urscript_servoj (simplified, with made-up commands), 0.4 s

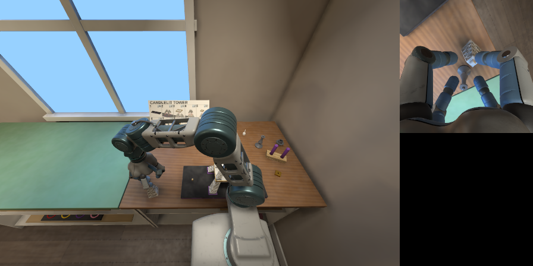R joints 0 -78 21 94 0 66 -25, 309 392 177, 0 0 -100, -22 97 0, 47, tips 0 -33 157, 33 0 158, 0 33 158, -34 0 158. Torso joints 579. Base. Head 0 45. Camera 21 164 754, 71 0 -71, 0 -100 0
servoj([0.0024, -1.3610, 0.3591, 1.6348, -0.0082, 1.1511, -0.4315])
rq_move(180)
set_thumb([0.000, -0.033, 0.157])
set_index([0.033, 0.000, 0.158])
set_middle([0.000, 0.033, 0.158])
set_ring([-0.034, 0.000, 0.158])
set_torso([0.579])
set_base([0.000, 0.000, 0.0000])
set_head([0.0008, 0.7879])

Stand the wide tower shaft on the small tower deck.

servoj([-0.0491, -1.3282, 0.4572, 1.5988, -0.0047, 1.0874, -0.4372])
rq_move(179)
set_thumb([0.000, -0.034, 0.157])
set_index([0.034, 0.000, 0.158])
set_base([0.000, 0.000, 0.0001])
